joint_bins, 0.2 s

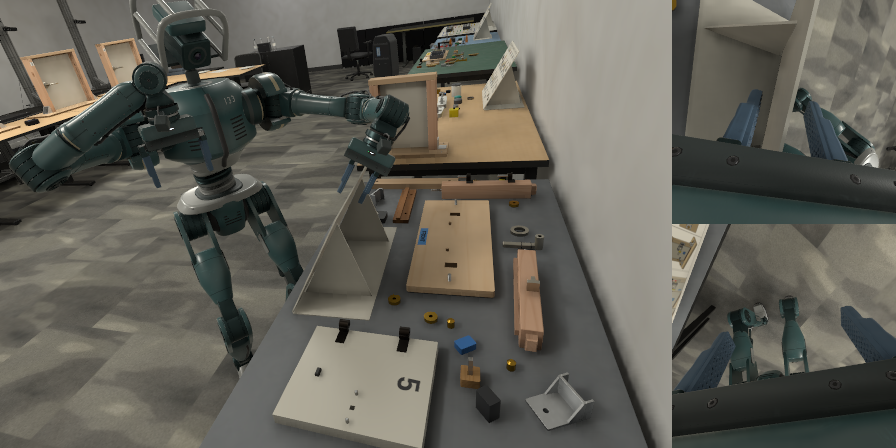R joints 97 41 -65 111 -73 115 -106, 382 -166 1093, 0 0 -100, 0 -100 0, 110. L joints 81 33 -68 60 110 -92 -14, 568 157 979, -13 -58 -81, -64 -57 51, 45. Torso joints 357. Base. Camera 1315 -302 1378, -77 42 -48, 54 83 -14

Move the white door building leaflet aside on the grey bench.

128 128 128 128 128 128 128 255 127 128 129 128 129 128 128 10 128 128 128 128
